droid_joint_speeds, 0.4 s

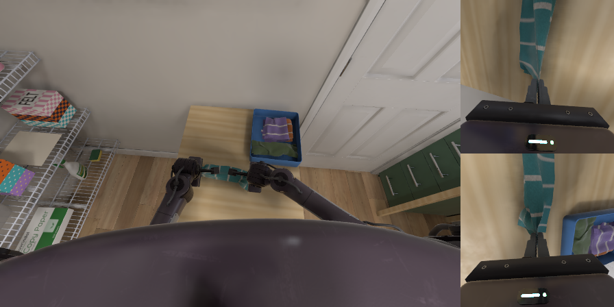R joints 4 29 -46 100 -21 -69 -12, 406 -111 849, 31 -4 -95, 94 -13 32, 3. L joints -11 3 -19 97 10 -66 -90, 438 118 849, 31 -5 -95, -94 14 -32, 3. Torso joints 896. Base. Camera 120 -3 1589, 49 -2 -87, -4 -100 0

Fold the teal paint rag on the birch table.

[0.20, 0.24, -0.75, 0.00, 0.70, 0.16, 0.04, 1.00, -0.29, 0.10, -0.04, 0.04, 0.02, 0.39, 0.05, 1.00, 0.000, 0.000, 0.000, 0.000]
